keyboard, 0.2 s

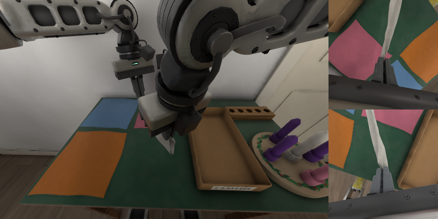R 9 213 157, -9 98 16, 86 0 51, 3. L -81 213 312, 10 98 -16, -86 0 -51, 3. Base. Head 0 41. Camera 1107, 0 66 75, 100 0 0

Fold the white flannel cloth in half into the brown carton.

R> a10 r3 w1 e6 L> d7 r3 w11 e6 x1
